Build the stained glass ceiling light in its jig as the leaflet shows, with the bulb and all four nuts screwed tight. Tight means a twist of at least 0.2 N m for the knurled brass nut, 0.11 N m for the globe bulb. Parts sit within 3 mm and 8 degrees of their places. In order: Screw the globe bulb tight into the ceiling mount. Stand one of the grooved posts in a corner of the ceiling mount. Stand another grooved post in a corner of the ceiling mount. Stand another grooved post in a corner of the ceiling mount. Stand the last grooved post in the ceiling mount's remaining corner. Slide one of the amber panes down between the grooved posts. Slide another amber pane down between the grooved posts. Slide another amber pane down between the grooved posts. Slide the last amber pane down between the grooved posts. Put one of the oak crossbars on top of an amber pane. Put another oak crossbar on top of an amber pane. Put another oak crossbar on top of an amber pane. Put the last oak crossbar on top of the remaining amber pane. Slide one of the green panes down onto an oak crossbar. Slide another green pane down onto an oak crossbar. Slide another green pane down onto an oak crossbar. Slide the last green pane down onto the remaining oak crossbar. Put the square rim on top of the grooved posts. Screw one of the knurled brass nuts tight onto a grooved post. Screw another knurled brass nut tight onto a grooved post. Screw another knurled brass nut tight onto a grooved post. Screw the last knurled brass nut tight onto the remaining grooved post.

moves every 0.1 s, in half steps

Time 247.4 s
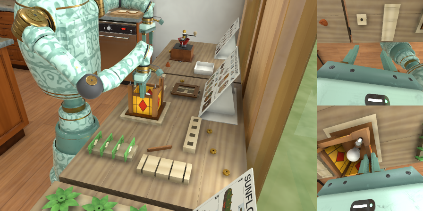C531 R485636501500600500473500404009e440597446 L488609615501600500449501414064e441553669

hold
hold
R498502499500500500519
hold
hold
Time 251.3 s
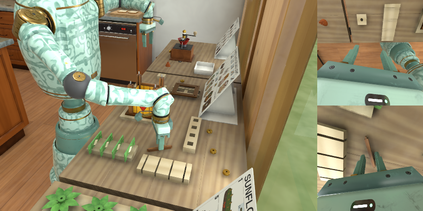C531 R505662442500600500478500597028e435588431 L488609615500600500449501414064e441553669

R501524503
R499514502
hold
hold
hold
R500500500500500500472
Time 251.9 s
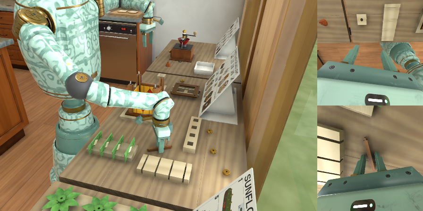C531 R505665442500600500477500597028e436590433 L488609615500600500449501414064e441553669

hold
hold
hold
hold
hold
R499484502
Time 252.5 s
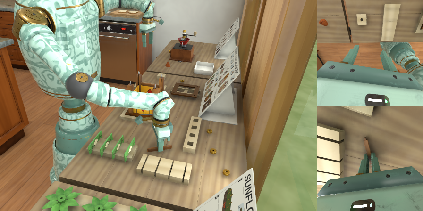C531 R505666442500600500477500597009e436590433 L488609615500600500449501414064e441553669

R499464502
R498434499
R498408499500498500500
R497388508502492501500
R492378519502486501500
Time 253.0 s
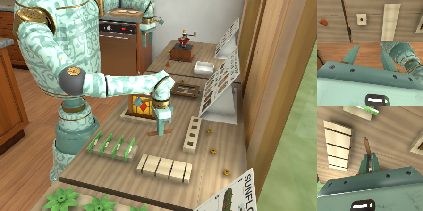C531 R505642443501600500473501596009e434582425 L488609615500600500449501414064e441553669

R486382536502480501500
R479392553501474503500
R473404573501470503500
R466418590501468503500
R461436601501464503500
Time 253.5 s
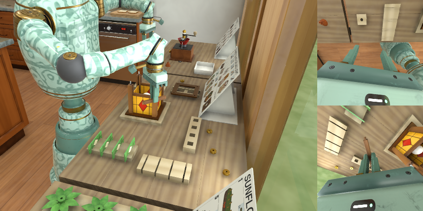C531 R498616462501600499449501586009e436569422 L488609615500600500449501414064e441553669

R458450609501462503500
R455466614501462503500
R454478619502462501500
R454486619502462501500
R453494618502460501500
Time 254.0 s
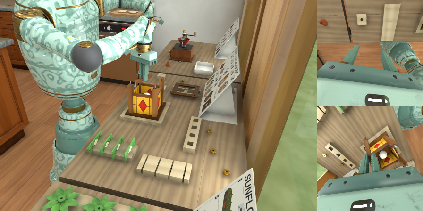C531 R485609493500600500421500562009e446563431 L488609615500600501449501414064e441553669

R454504619500458500500
R456510613500460500500e539516574
R463514595502462501500
R471518572502468501500
R482522541502478501500
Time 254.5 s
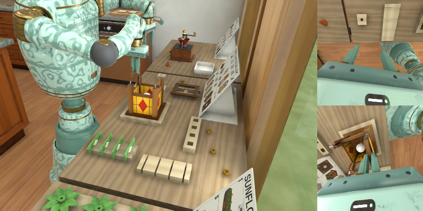C531 R475613519500600500405500531009e455567449 L488609615500600500449501414064e441552669

R492518516500486500500
R497510505
hold
hold
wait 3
R499500497
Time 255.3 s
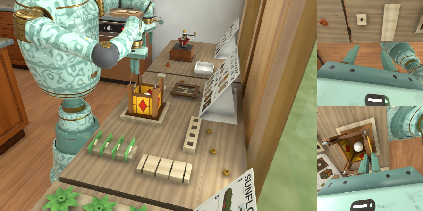C531 R475615520500600499404500528009e456569451 L488609615500600500449501414064e441552669

hold
hold
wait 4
R497504501500498500500
R497510501
R498516499
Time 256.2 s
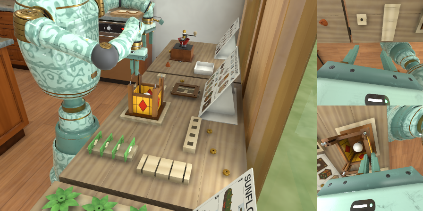C531 R475616520500600499404500527009e455570450 L488609615500600500449501414064e441552669

R498520499
R498522499
R500520500
R500514500e494520501
R500510500
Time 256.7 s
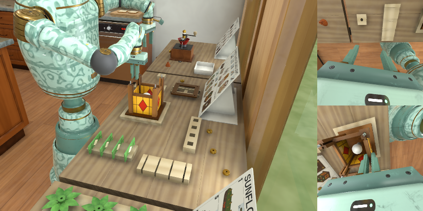C531 R475621519500600500404500527009e454575451 L488609615500600500449501414064e441552669

R498510499
R497510501
R498512499
R498510499
hold
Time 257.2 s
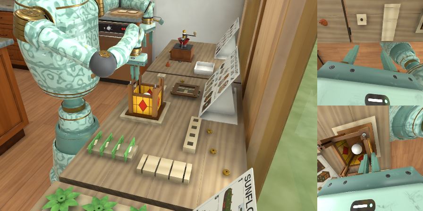C531 R475623520501600501404500527009e453577450 L488609615500600500449501414064e441552669

hold
R498504496
R496500495
hold
R496502499
R496500502
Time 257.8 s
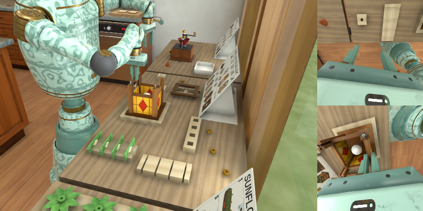C531 R475623519500600500404500527009e453576450 L488609615500600500449501414064e441552669

R499498504
R502498504
R503500502
R503500499
R502500497
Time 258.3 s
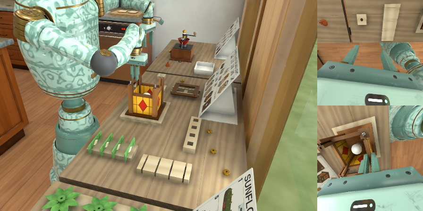C531 R475623520500600500404500527009e454576451 L488609615500600500449501414064e441552669

R501500496
R499500494
R499500494
R498500496
R496500499
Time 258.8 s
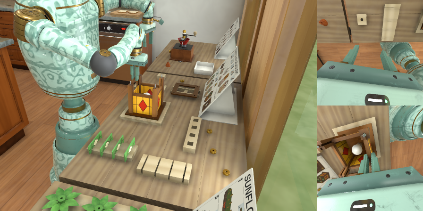C531 R475623519500600500404500527009e453576450 L488609615500600500449501414064e441552669

R494500501
R497502501
R502504501
R502506501
R500506500
